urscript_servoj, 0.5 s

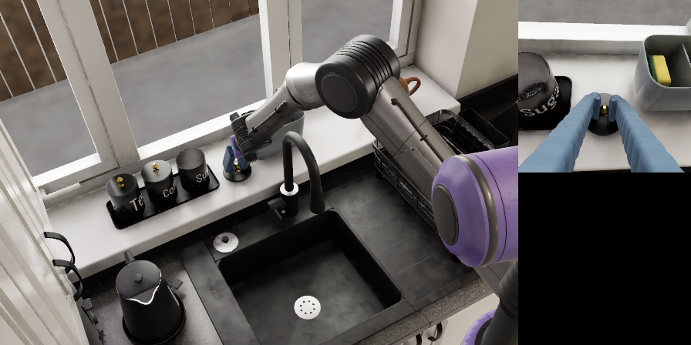R joints -21 48 94 -70 17 -86, 968 243 49, 57 -7 -82, -13 -99 -1, 16. Torso joints 366. Camera -237 663 1364, 63 -26 -73, -45 -89 -7
servoj([-0.3699, 0.8423, 1.6424, -1.2241, 0.2946, -1.5047])
rq_move(234)
set_torso([0.366])

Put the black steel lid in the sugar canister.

servoj([-0.3780, 0.7197, 1.6662, -0.9262, 0.3048, -1.8749])
rq_move(255)
